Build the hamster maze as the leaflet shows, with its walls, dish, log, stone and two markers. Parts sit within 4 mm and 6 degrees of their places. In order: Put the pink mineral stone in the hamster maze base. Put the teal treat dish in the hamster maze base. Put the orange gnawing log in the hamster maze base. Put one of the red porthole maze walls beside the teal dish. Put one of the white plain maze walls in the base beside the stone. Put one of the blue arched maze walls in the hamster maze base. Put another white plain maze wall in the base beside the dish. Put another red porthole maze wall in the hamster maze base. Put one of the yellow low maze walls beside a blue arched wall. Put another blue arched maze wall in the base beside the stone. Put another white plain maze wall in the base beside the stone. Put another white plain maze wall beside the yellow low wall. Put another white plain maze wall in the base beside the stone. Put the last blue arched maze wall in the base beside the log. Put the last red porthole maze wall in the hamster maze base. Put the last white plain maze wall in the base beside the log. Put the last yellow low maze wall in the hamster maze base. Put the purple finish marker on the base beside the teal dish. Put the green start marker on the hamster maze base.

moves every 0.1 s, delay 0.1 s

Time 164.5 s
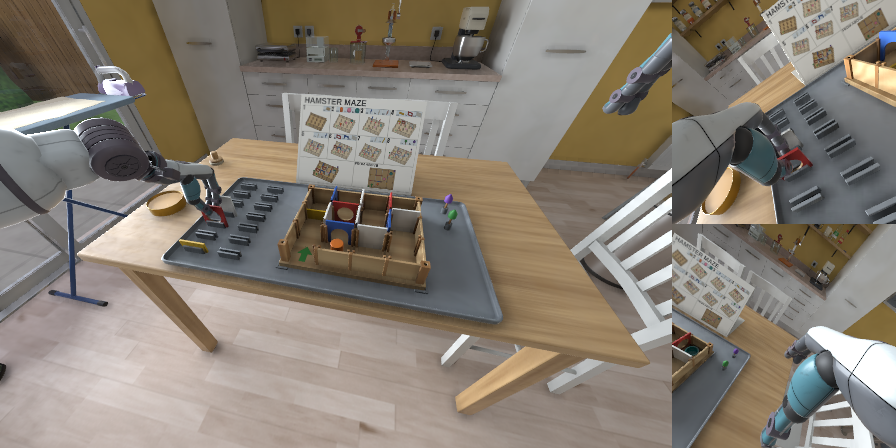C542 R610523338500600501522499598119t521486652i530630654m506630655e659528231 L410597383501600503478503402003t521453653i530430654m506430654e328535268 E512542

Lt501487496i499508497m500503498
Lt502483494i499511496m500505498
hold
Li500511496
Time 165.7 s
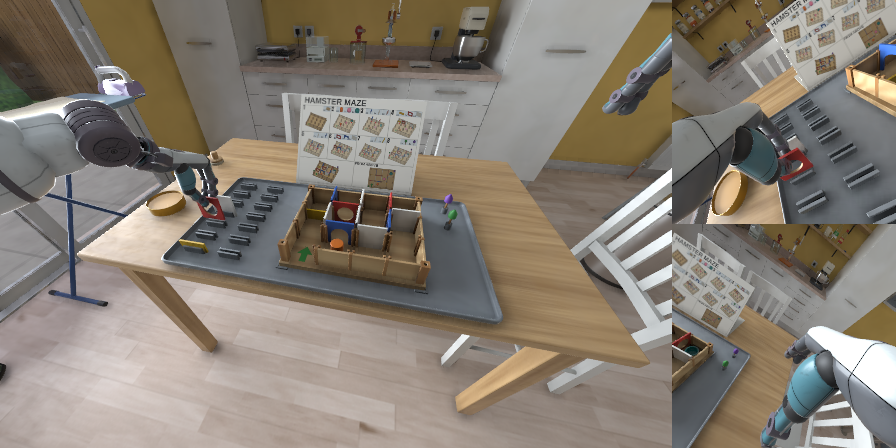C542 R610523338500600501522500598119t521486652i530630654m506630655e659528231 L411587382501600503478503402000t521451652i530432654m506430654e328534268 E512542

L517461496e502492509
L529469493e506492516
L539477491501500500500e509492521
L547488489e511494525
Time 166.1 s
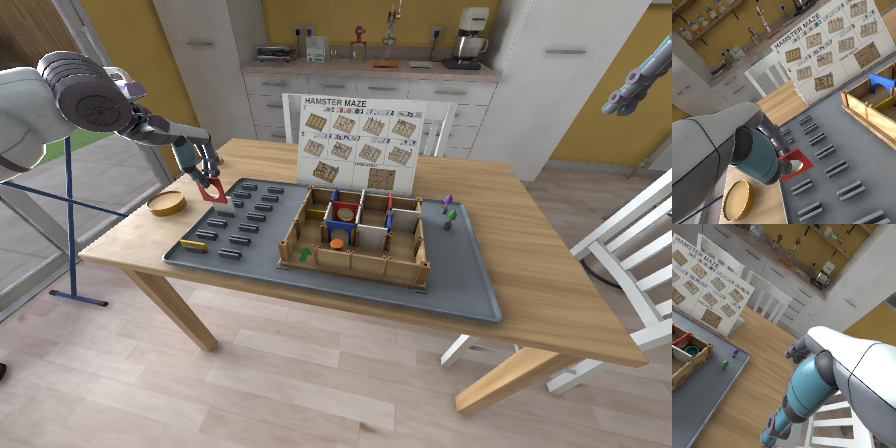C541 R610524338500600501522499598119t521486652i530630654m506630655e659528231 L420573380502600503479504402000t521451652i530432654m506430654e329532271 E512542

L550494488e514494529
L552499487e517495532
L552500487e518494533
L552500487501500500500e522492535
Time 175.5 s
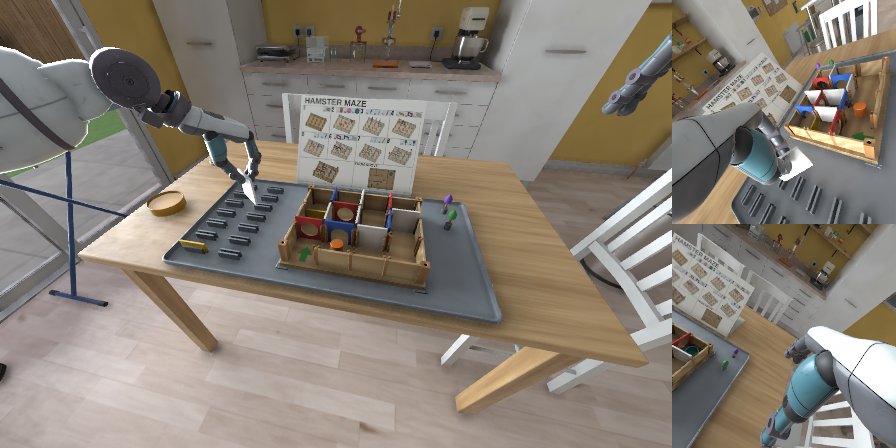C542 R610524338500600501522500598119t521486652i530630654m506630655e659528231 L444570377505600502419505441000t522450652i529430654m506430654e336530284 E512542

L534500482500518500500e511498518
L535500482499519499500e512496519
L534500482499519499500
L534501482500518499500
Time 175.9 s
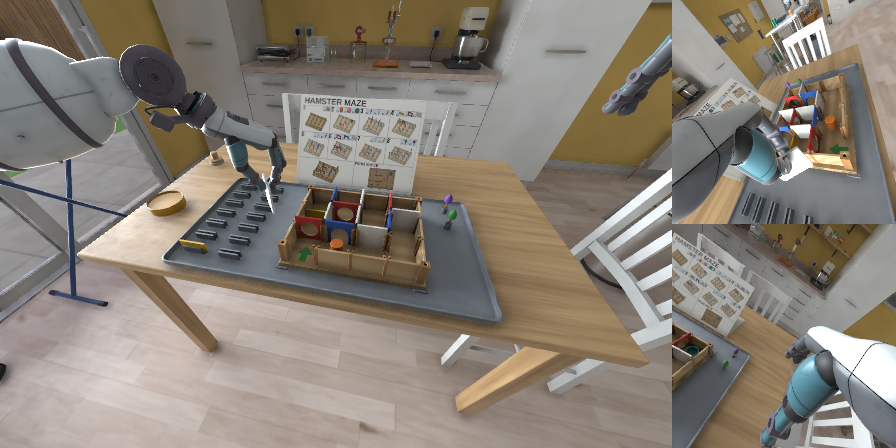C542 R610523338500600501522499598119t521486652i530630654m506630655e659528231 L458570369506600501406506466000t522450652i529430654m506430654e340529292 E512542

L534501481500518499500t501487495
L534500482499518499500
L534501482499518500500e519500524
L534502482500518500500e521497524
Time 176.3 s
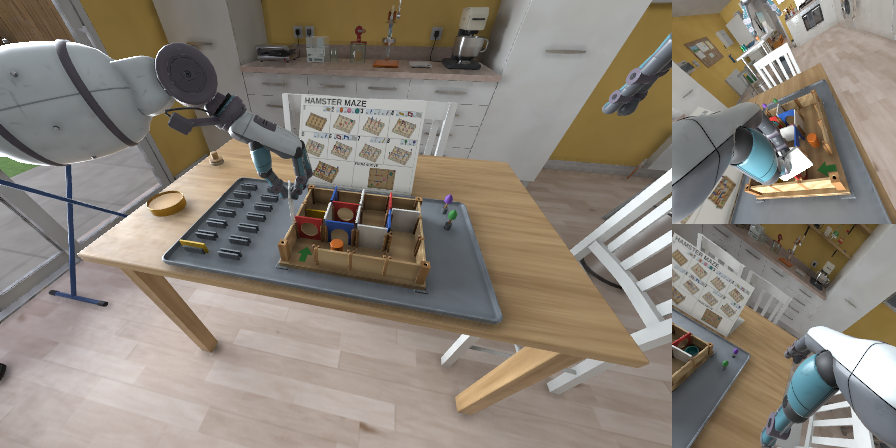C542 R610523338500600501522499598119t521486652i530630654m506630655e659528231 L473570361506600500401506492000t521450652i529430654m506430654e347530301 E512542

L532502483500517499500
L528503485500515499500
L520507489499512500500
L513506494499508500500
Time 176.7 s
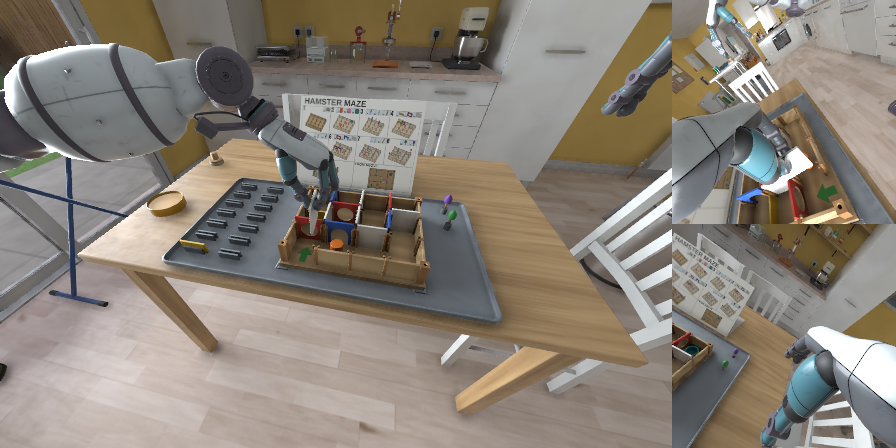C541 R610524338500600501522500598119t521486652i530630654m506630655e659528231 L486572354507600499402507516000t521450652i529430654m506430654e356530311 E512542

L505504497500504499500
L501501499500501499500
hold
L500500500
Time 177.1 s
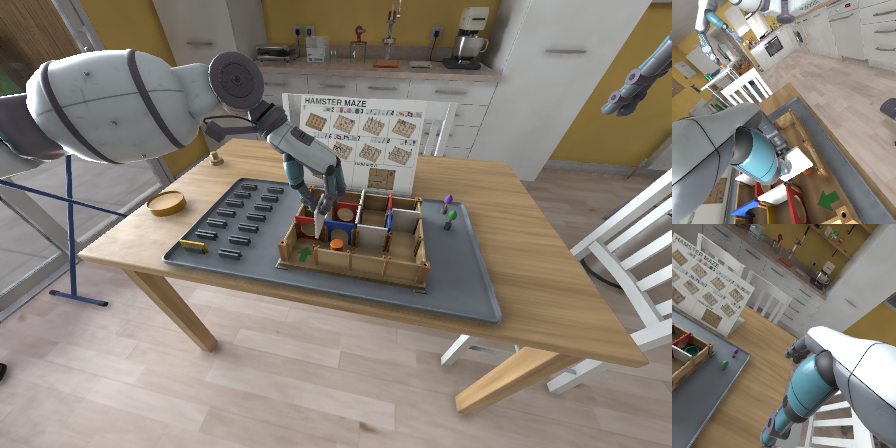C542 R610524338500600501522499598119t521486652i530630654m506630655e659528231 L488573353507600498403507521000t521450652i529430654m506430654e359532313 E512542

L500502500
L500508500500501500500
L500514500500502499500
L500515500500502499500e500504500
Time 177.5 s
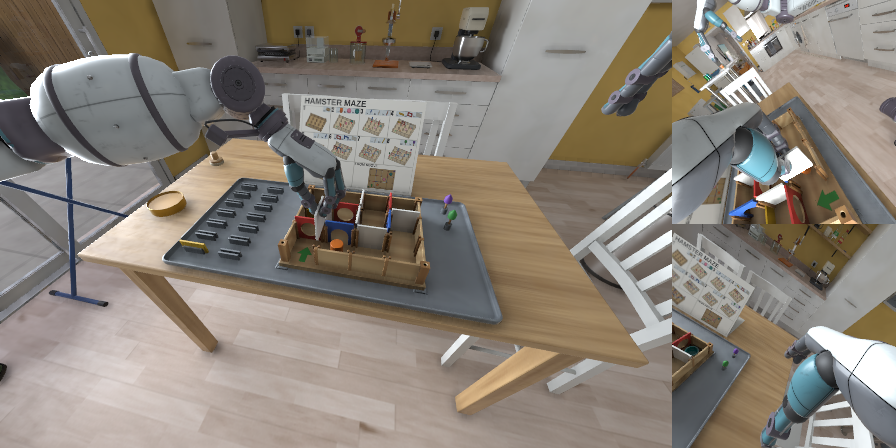C542 R610524338500600501522499598119t521486652i530630654m506630655e659528231 L488575353507600498403508522000t521450652i529430654m506430654e359532313 E512542

L499512500
L500510500
L500509500
hold
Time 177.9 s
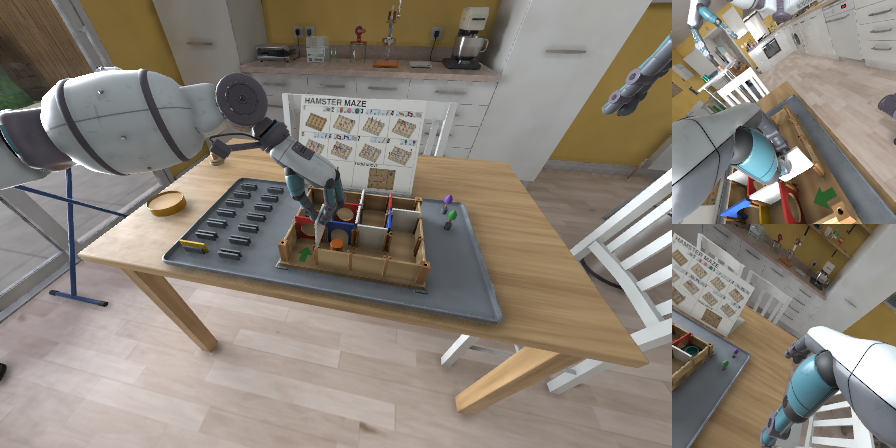C542 R610524338500600501522499598119t521486652i530630654m506630655e659528231 L488581353508600498403508523000t521450652i529430654m506430654e359534313 E512542

hold
L500500500
hold
L500501500
L500506500
L500513500
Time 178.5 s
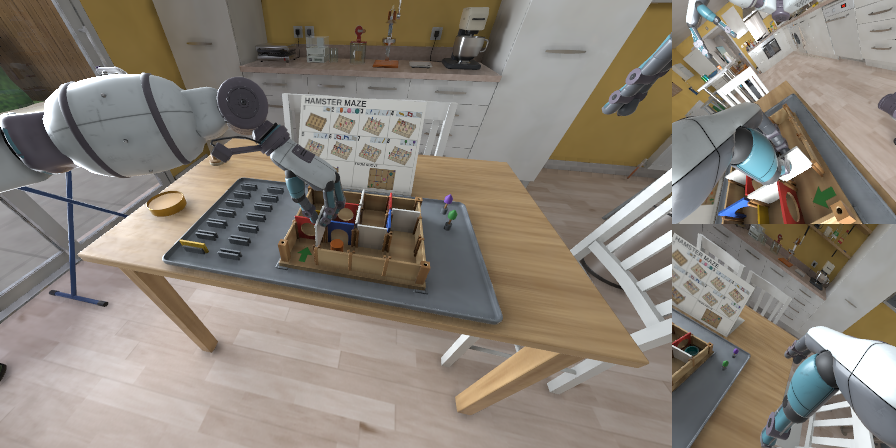C542 R610524338500600501522499598119t521486652i530630654m506630655e659528231 L488581353508600498403508523000t521450652i529430654m506430654e359535313 E512542

L500519500
L500521500
L500519500e500504500
L500515500t500490497i500506498
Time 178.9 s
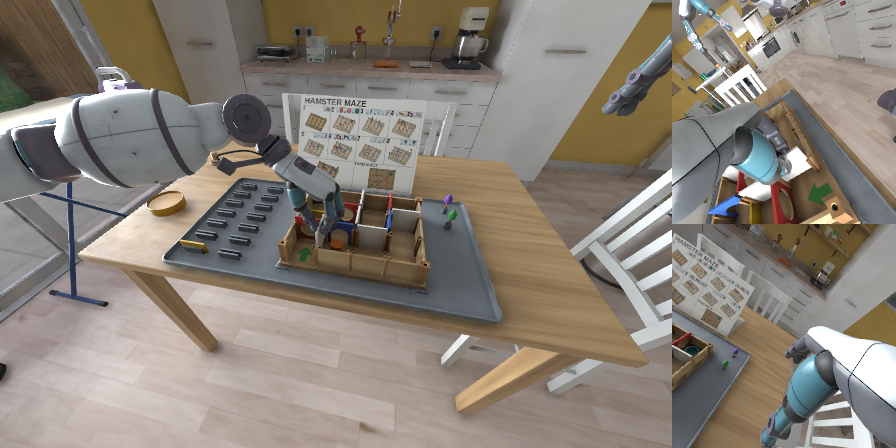C542 R610524338500600501522499598119t521486652i530630654m506630655e659528231 L488589353508600497403508523000t521451652i529430654m506430654e359538313 E512542

L501510500t500497499i500502499m500501499
L501506500t500501500i500499500m500499500
hold
Li500499500m500499500
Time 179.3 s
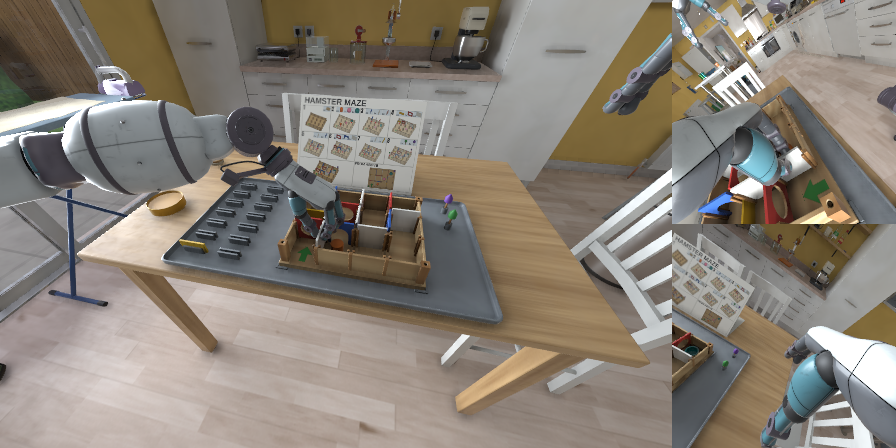C542 R610523338500600501522499598119t521486652i530630654m506630655e659528231 L488593353508600498403508523002t521452652i529430654m506430654e359538313 E512542

Lt500500499i500499500m500498500
Lt500502499i500497500m500497500
Lm500497500
Li500499500
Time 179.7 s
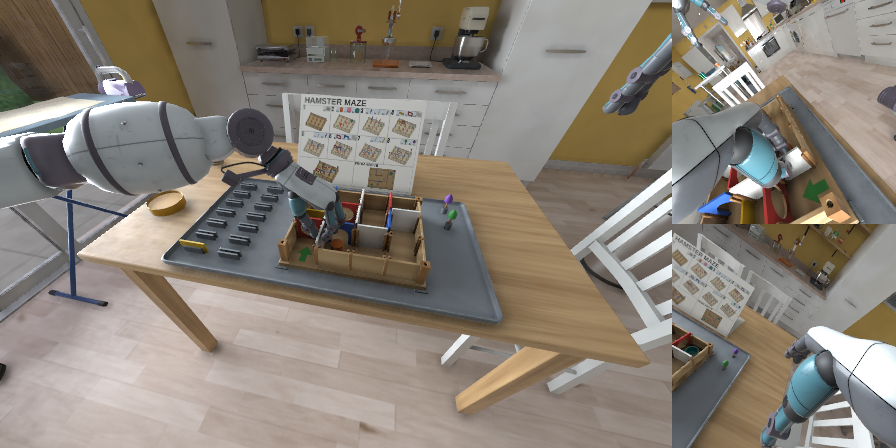C542 R610523338500600501522499598119t521486652i530630654m506630655e659528231 L488593352508600498403508523007t521454652i529427654m506427654e359539313 E512542

L500499500i500501500
L500492500t500502501i500501500m500499500
L499485500500499500500t500503501i500499500
L495480501500496500500i500498501
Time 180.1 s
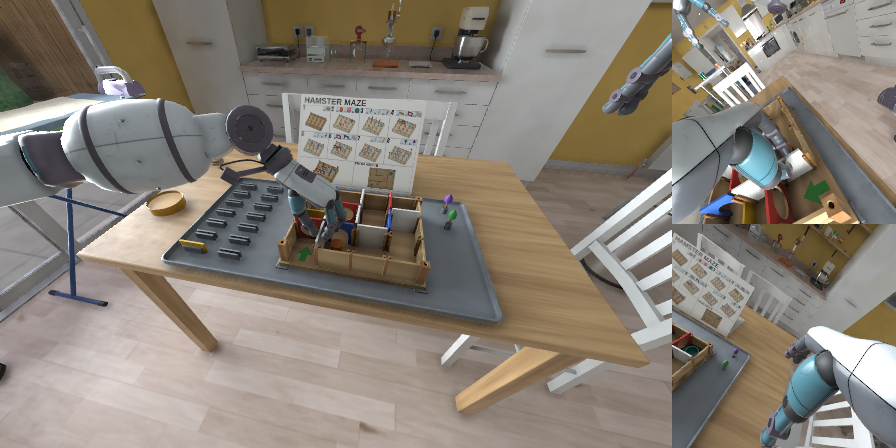C542 R610523338500600501522500598119t521486652i530630654m506630655e659528231 L488591352508600498403508523009t521456652i529427654m506426654e359538313 E512542

L489480501500492500500t500502501
L480484501500487501500t500502501e480488480
L471489501500483501500
L467493501500482500500
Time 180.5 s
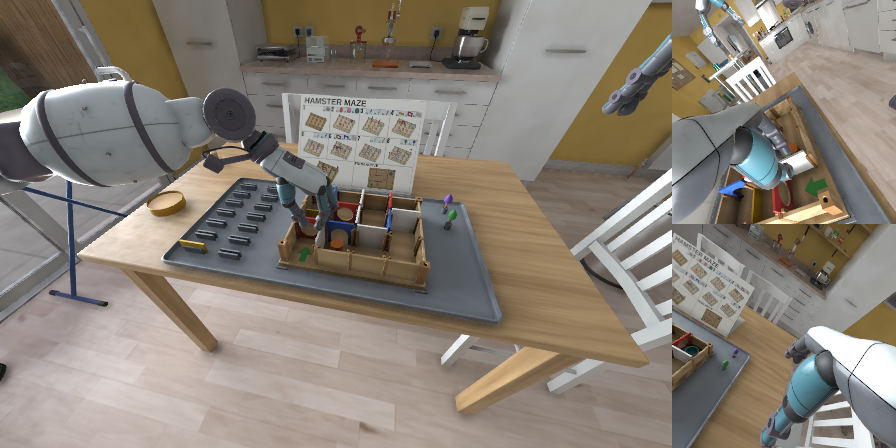C542 R610524338500600501522499598119t521486652i530630654m506630655e659529231 L482584353507600499401507509013t521459653i529425655m506425654e354535308 E512542

L466497501499482500500m500499501
L466499501499482500500
L466500502500482500500
L465500501500482501500i500499500
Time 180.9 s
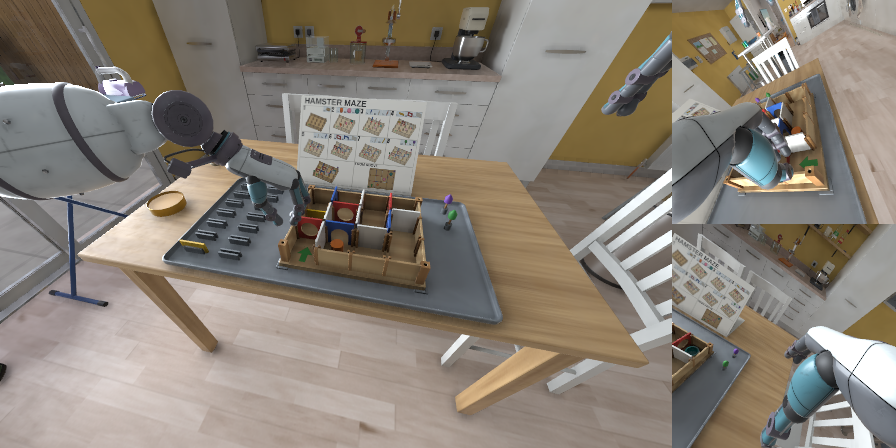C542 R610524338500600501522499598119t521486652i530630654m506630655e659528231 L467583354507600500402507481014t521459653i529425655m506424655e342534294 E512542

L465499501500482501500
L466499502500482501500
L466500502500482501500
L466501501500482501500
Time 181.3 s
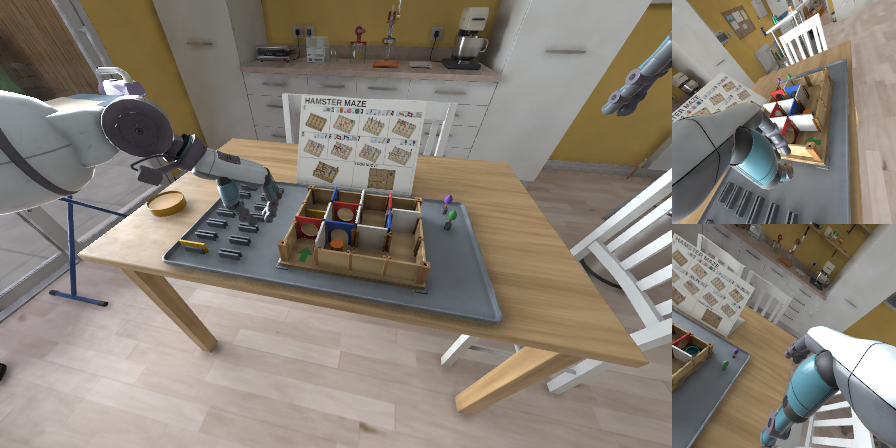C541 R610524338500600501522499598119t521486652i530630654m506630655e659528231 L452583355506600502411506455015t521459653i530425655m506424655e333534280 E512542

L466500501500483500500
L465500502500483500500
L465500501499482501500
L466500501499482501500
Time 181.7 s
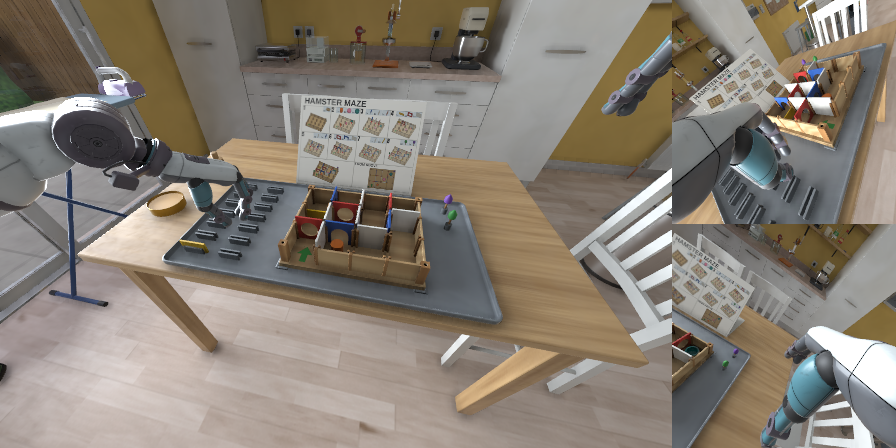C542 R610524338500600501522499598119t521486652i530630654m506630655e659528231 L437583356506600503425506434015t521459653i530424655m506424655e327534266 E512542

L466500502500482501500
L466501502500482501500
L466501502500482501500e493502477
L466503502500482501500e495503480
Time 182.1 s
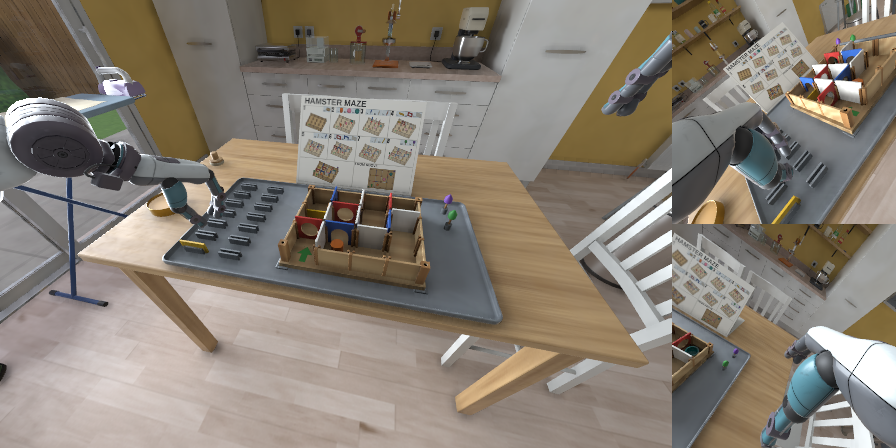C542 R610524338500600501522499598119t521486652i530630654m506630655e659528231 L422583357504600503446505416015t521459653i530424655m506424655e324533254 E512542

L467505502499482501500e496503481
Re500497498 L470508501499483501500e496501484
L476511501500485501500e497501488
L484512501500489501500
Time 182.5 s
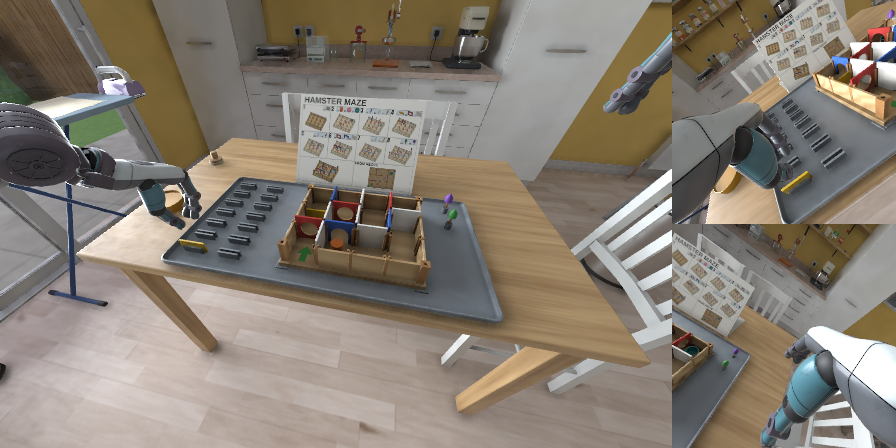C542 R610523338500600501522499598119t521486652i530630654m506630655e659528231 L409585358503600503470504405015t521459653i529424655m506424655e322534246 E512542

L492512500500493501500
L498507501
L500503500500499501500
L501500500
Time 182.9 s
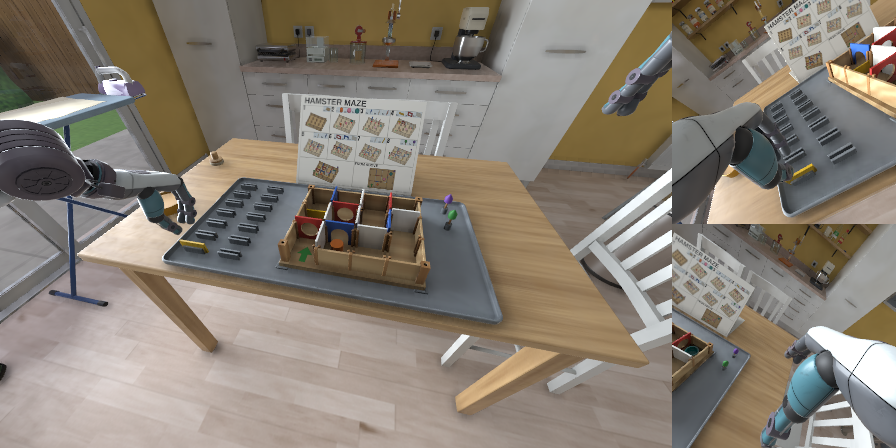C542 R610524338500600501522500598119t521486652i530630654m506630655e659528231 L405589358502600503478503402015t521459653i530424655m506424655e321535244 E512542

hold
hold
L500500500
L500505500
L500514500
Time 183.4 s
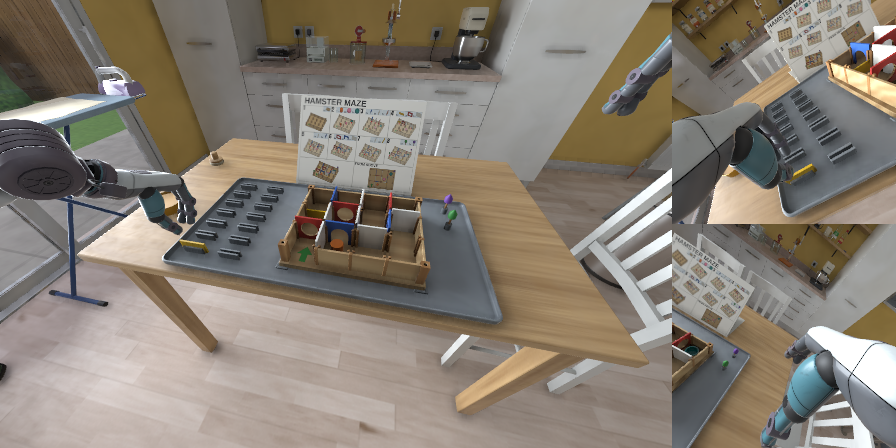C542 R610524338500600501522499598119t521486652i530630654m506630655e659528231 L406589358501600503479503402015t521459653i530424655m506424655e321535244 E512542

L499521500
L499524500
L500524500
L500522500
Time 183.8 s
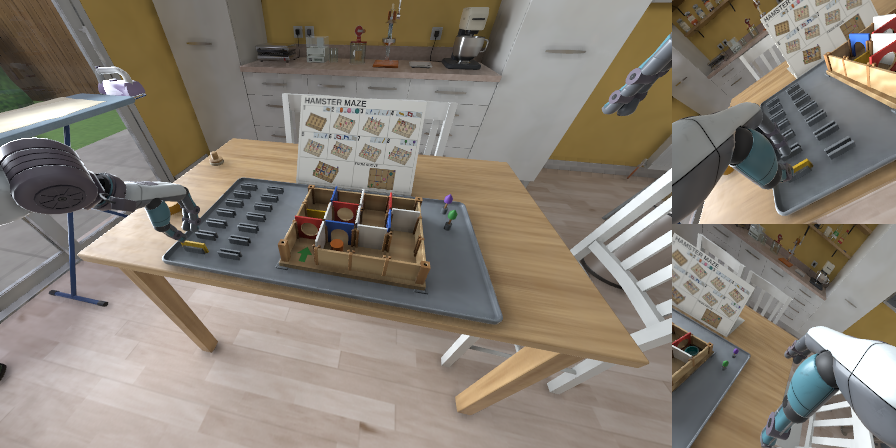C542 R610524338500600501522499598119t521486652i530630654m506630655e659528231 L405597358501600503479503402015t521459653i530424655m506424655e321534245 E512542

L500518500t500496500i500504500m500504500
L500513500t500495500i500505500m500505500
L500509500t500499500i500501500m500501500
Lt501494499i500503499m500502499
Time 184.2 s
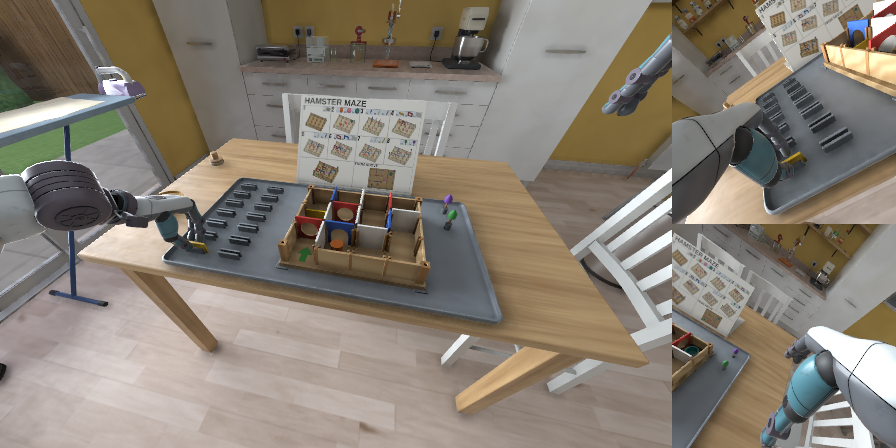C542 R610524338500600501522499598119t521486652i530630654m506630655e659528231 L405605358501600503479503402009t521457653i529427655m506427655e322535246 E512542

Lt501493498i500504499m500502499
Li500504499
L500501500
Li500502499m500502499
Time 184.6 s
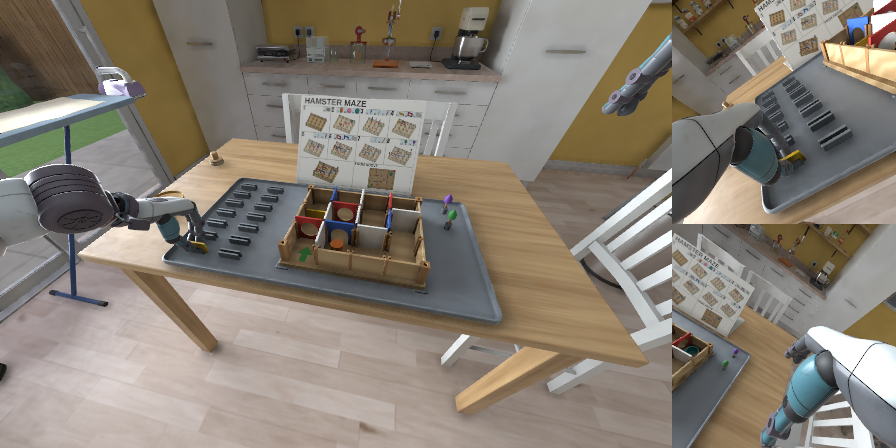C541 R610524338500600501522499598119t521486652i530630654m506630655e659528231 L405606358501600503479503402003t521453653i530430654m506429654e322535246 E512542

Lt501495498i500503499
Lt501494498i500504499
Lt501493498m501502499
Lt501492498i500505498m501503499
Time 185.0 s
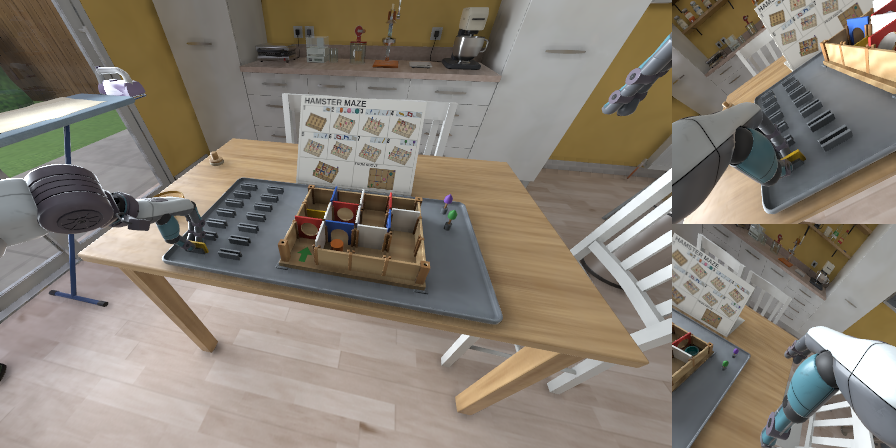C541 R610524338500600501522499598119t521486652i530630654m506630655e659528231 L405606358501600503479503402002t522452652i530430654m505430654e322535246 E512542

hold
L500499500t501491497i500506498m500503499
L500497500t501490497
L500491500t501489497i500507498m500504499
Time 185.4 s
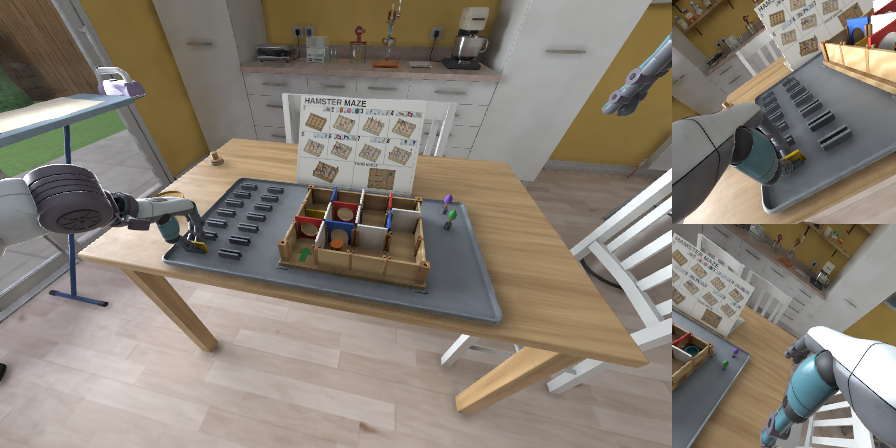C541 R610524338500600501522499598119t521486652i530630654m506630655e659528231 L405606358501600503479503402001t522452652i530431654m506430654e322535246 E512542

L500482500t501488496
L500470500t501487496i499509497
L501462500t501486495i499510496m500505498e499502498
L503461500500503500500
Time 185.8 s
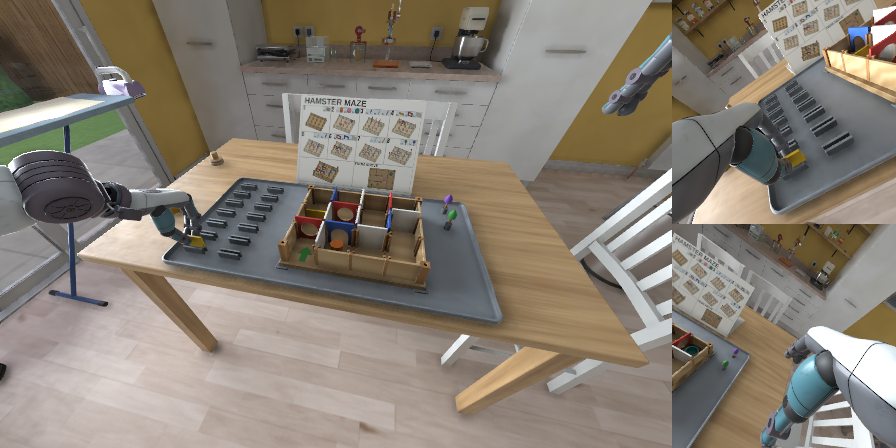C542 R610524338500600501522499598119t521486652i530630654m506630655e659528231 L405598358501600503479503402000t522451652i530431654m506430654e321534245 E512542

L507464500500506500500
L518471498500510500500
L530478497500513500500
L541486496500516500500
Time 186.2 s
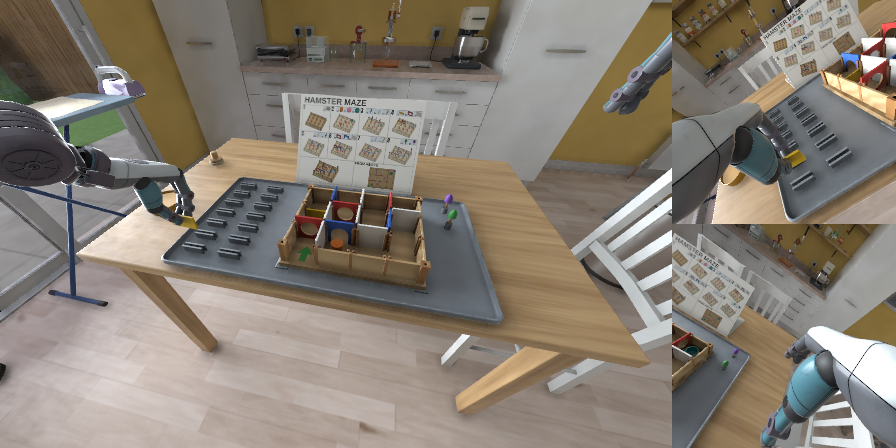C541 R610523338500600501522499598119t521486652i530630654m506630655e659528231 L409582357502600504470504405000t521451652i529431654m506431654e322534246 E512542

L549493495499518500500
L552498495499518499500
L551500495500518499500
L551500495500518499500e512497538
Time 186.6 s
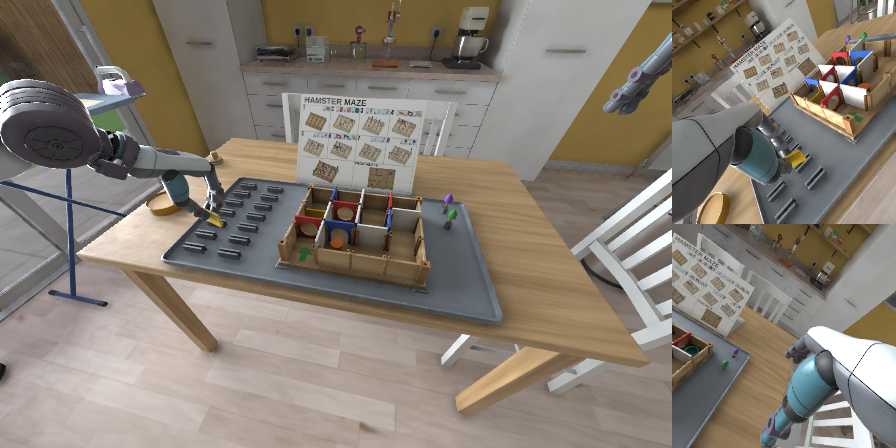C542 R610523338500600501522500598119t521486652i530630654m506630655e659528231 L429578355502600503447503415000t521451652i529431654m506430654e325533258 E512542

L552500495500519499500e514494540
L552500495500519499500e517494541
L551501495500518499500
L551500495500518499500
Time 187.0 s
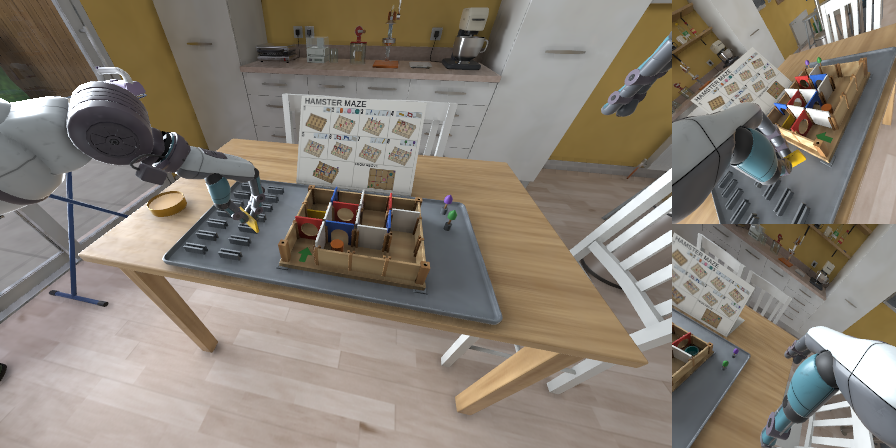C541 R610524338500600500522500598119t521486652i530630654m506630655e659528231 L451579353503600502426504433000t521451652i529431654m506430654e331532276 E512542

L551500495500518499500
L552500495500518499500e527497543
L552500495500518499500e531495543
L552500495500518499500
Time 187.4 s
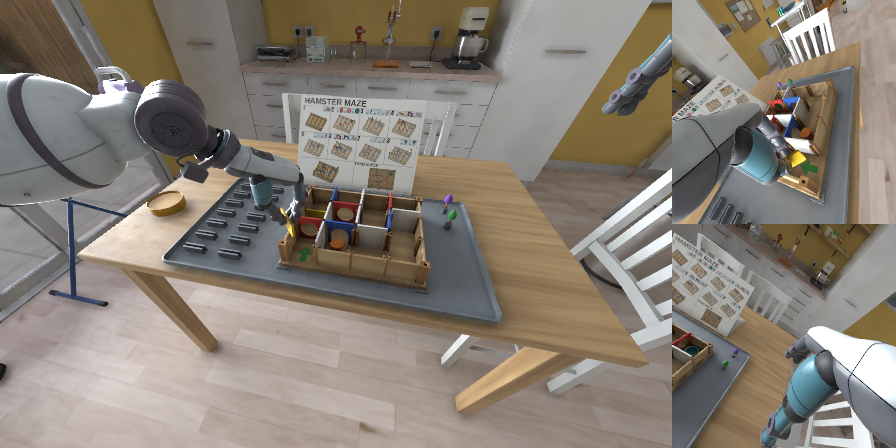C542 R610523338500600501522499598119t521486652i530630654m506630655e659528231 L473579350504600501411504455000t521451652i529431654m506430654e342531294 E512542

L551501494500518499500
L551501494500519499500
L552499495500519499500e543500540
L552500495500518499500e546498538
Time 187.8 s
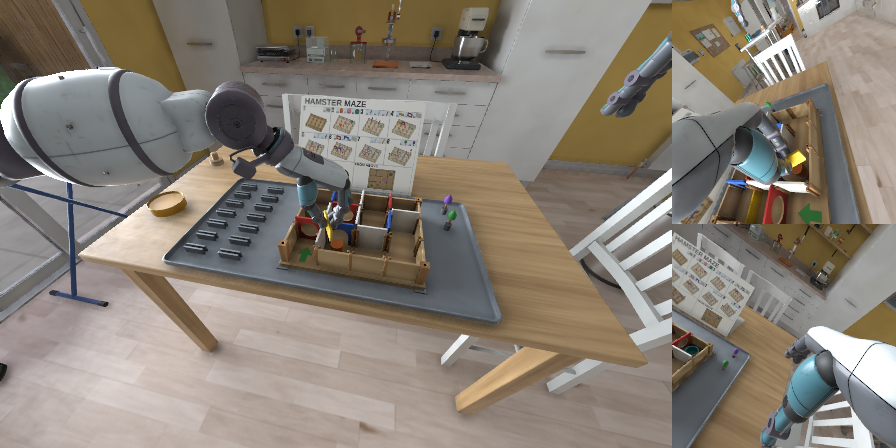C542 R610524338500600500522500598119t521486652i530630654m506630655e659528231 L496579347505600500402505481000t521451652i529431654m506430654e358532313 E512542

L551501495500517499500
L548502495500516499500
L542504495500515499500t502485495m500506497
L531506497500512499500e532505518
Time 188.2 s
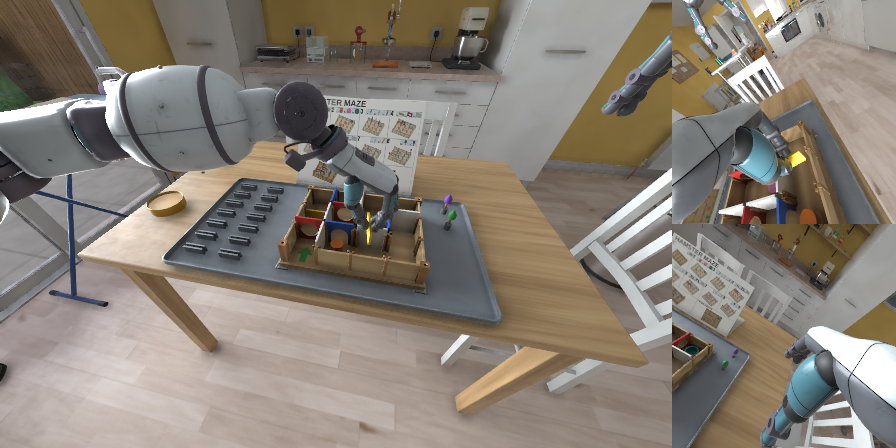C542 R610524338500600501522499598119t521486652i530630654m506630655e659528231 L517579345505600498400505508000t521451652i529431654m506430654e378533328 E512542

L520507498500508500500
L509504499
hold
hold
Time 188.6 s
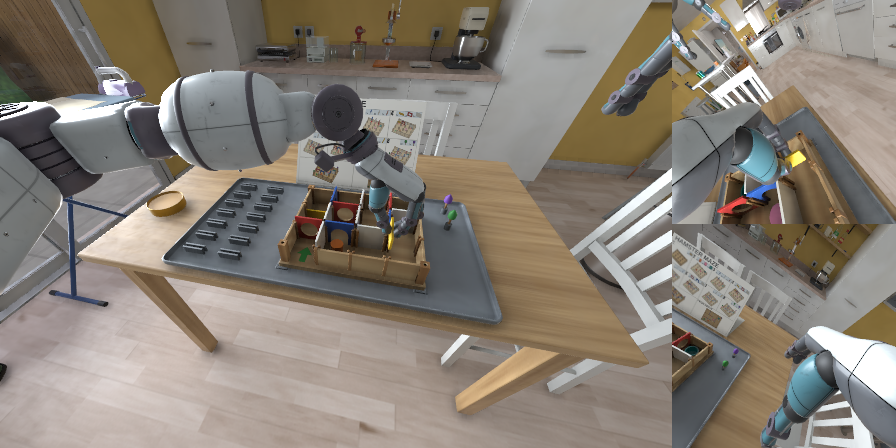C542 R610524338500600501522500598119t521486652i530630654m506630655e659528231 L527582344505600498402505521000t521451652i529431654m505431654e388534333 E512542

L499500500500500499500
L500500500
L500501500
L500507500500501499500
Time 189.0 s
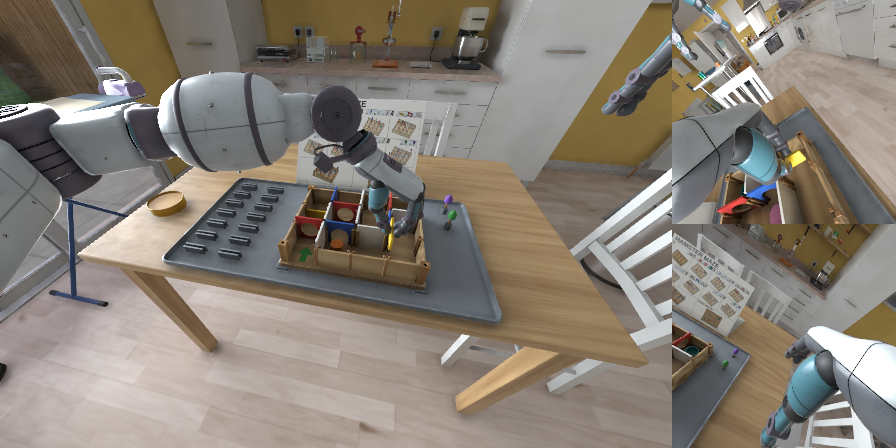C542 R610524338500600501522499598119t521486652i530630654m506630655e659528231 L527582344506600498402506520000t521451652i529431654m505431654e388535333 E512542

L499514500500502498500
L499515501
L500512501
L500510500
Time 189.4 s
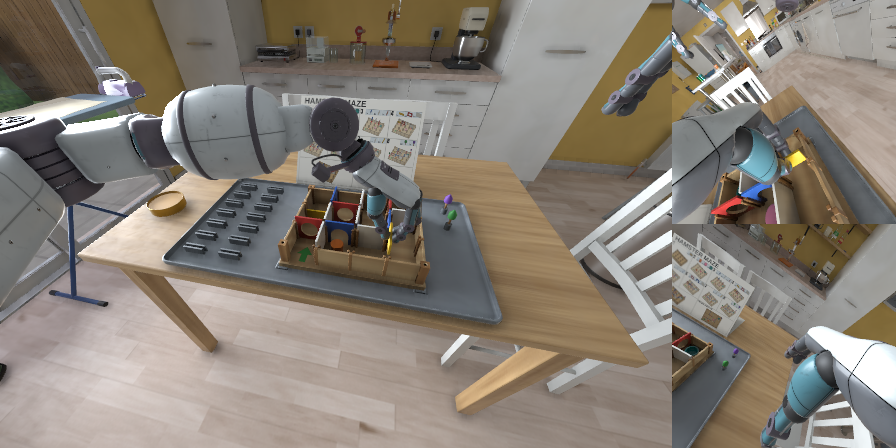C542 R610524338500600501522499598119t521486652i530630654m506630655e659528231 L527586344507600497403508522000t521451652i529431654m505431654e387538333 E512542

L500509499
L500506500
hold
hold
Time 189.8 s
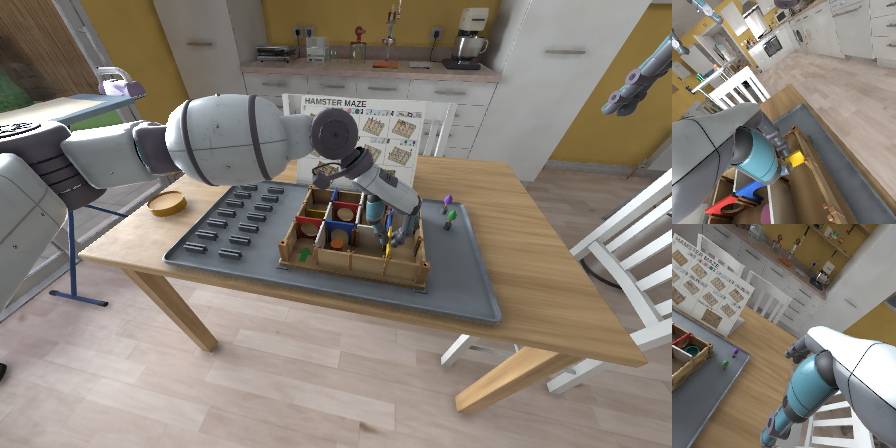C541 R610524338500600501522499598119t521486652i530630654m506630655e659528231 L527589344507600498403508522000t522451653i529431654m505431653e387540333 E512542

L500499501497500499500
L499497501495500498500
L500498502493500499500
L501501502493500501500e506501503
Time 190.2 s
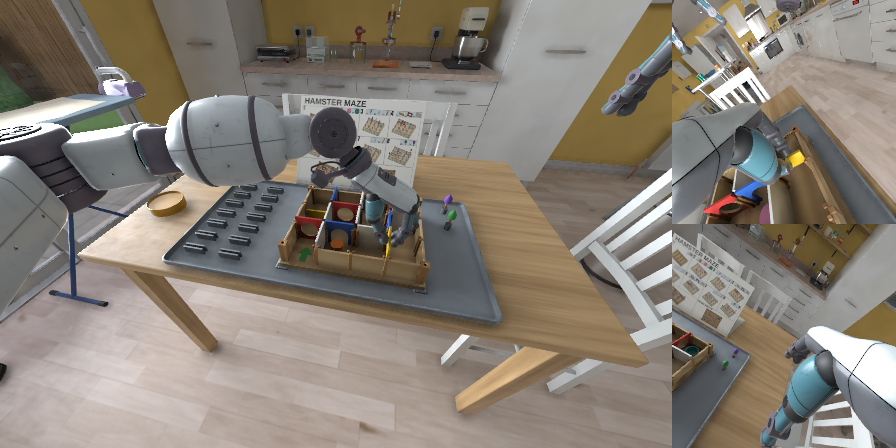C542 R610524338500600501522499598119t521486652i530630654m506630655e659528231 L527589343509599494403510522000t522451653i529431654m505431654e387541332 E512542

L501505502495500501500
L501506502496500501500
L500504501
hold
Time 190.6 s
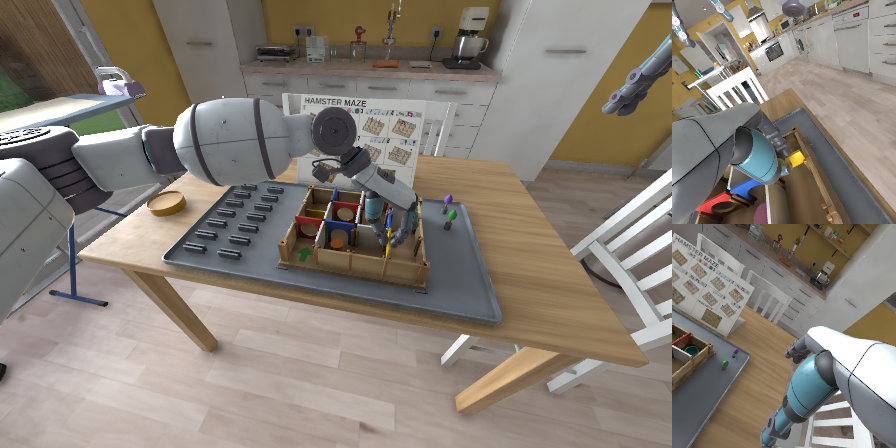C542 R610524338500600501522499598119t521486652i530630654m506630655e659528231 L527590344507599486403510521000t522451653i529431654m505431654e389542333 E512542

hold
hold
L500507500
L500513500
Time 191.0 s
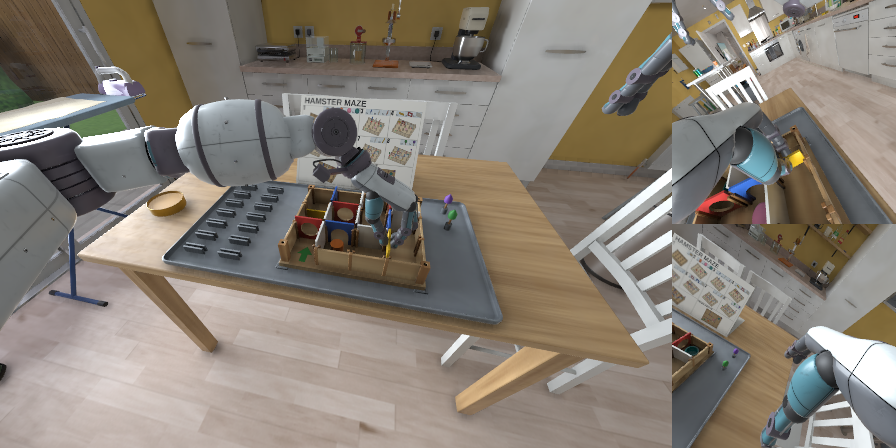C542 R610523338500600501522499598119t521486652i530630654m506630655e659528231 L527590344507599485403510521000t522451653i529431654m505431654e389542333 E512542

L501519500
L501520500
L500518500e499506499
L500515500t500489496i500507497m501503498
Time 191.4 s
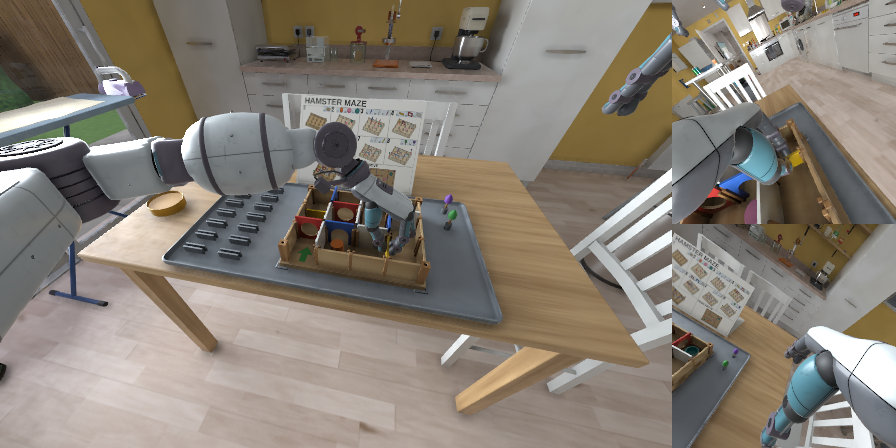C542 R610524338500600501522499598119t521486652i530630654m506630655e659528231 L527597344507599485403510521000t522452653i529431654m505431654e389546333 E512542

L500510500t500496499i500503499m500501500
L500506500t500501500i500499500m500499500
hold
Lt500501500i500499500m500499500
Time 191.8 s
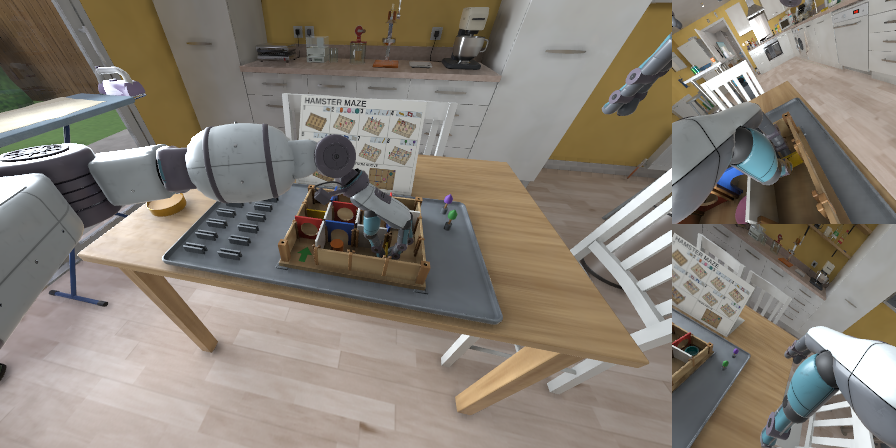C542 R610524338500600501522499598119t521486652i530630654m506630655e659528231 L527602344507599485403510521002t522452653i529430654m505430654e389548333 E512542

Lt500501500i500499500m500499500
Lt500502500i500498500m500497500
Lt500502500i500498500
Li500499500
L500499500t500502500i500499500
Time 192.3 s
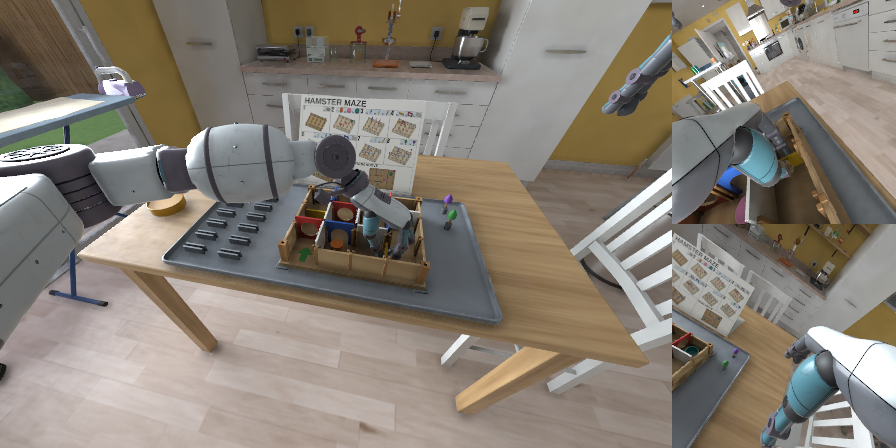C542 R610524338500600501522499598119t521486652i530630654m506630655e659528231 L527602344507599485403510521007t521455653i529428654m505427654e389548333 E512542

L500492500t500502500m500499500
L500484500t500502500i500499500
L500474500e499487501
L501468500t500503500i500497500m500498500e500482502
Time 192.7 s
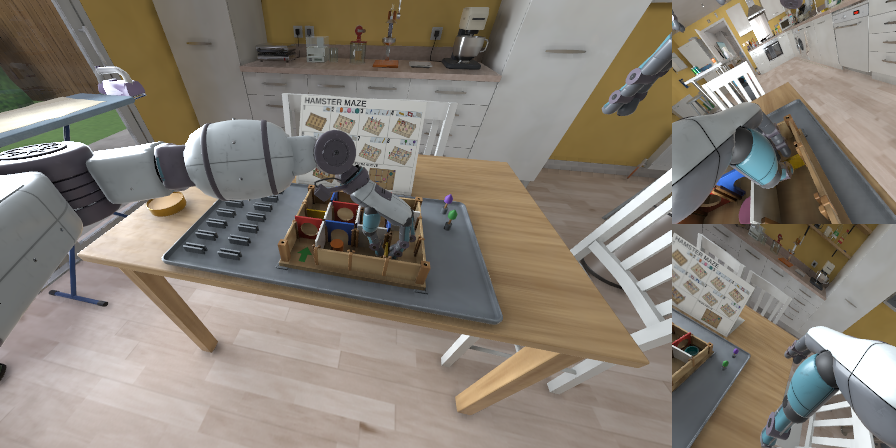C542 R610524338500600501522500598119t521486652i530630654m506630655e659528231 L527599344507599485403510521010t521457653i529427654m505426654e389547333 E512542

L503469502501499500500t500506500i500494500m500494500
L507476506501497501500t500509501i500491501m500491501
L516483515501494501500i500492501
L525488523501492502500t500505500
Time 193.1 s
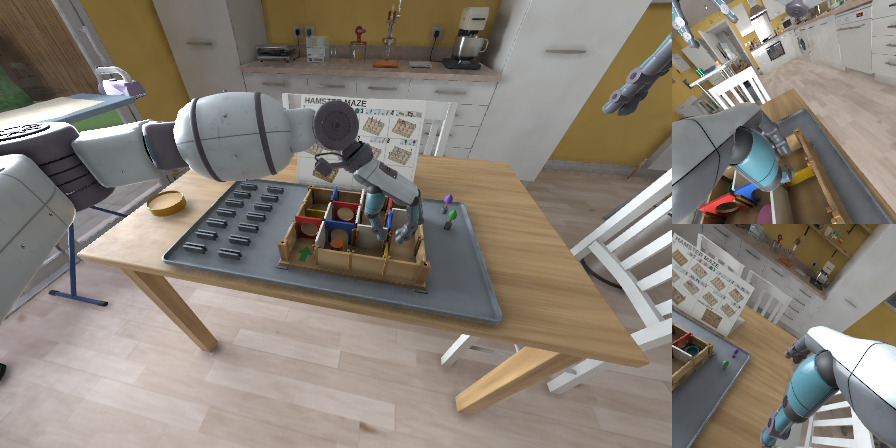C541 R610523338500600501522499598119t521486652i530630654m506630655e659528231 L528586345507599487402510519021t521463653i529422654m505421654e390540334 E512542

L532493530501490502500e531486513
L536496533502489502500e535485513
L537499535503489502500e536487512
L538499535503489502500e538489511
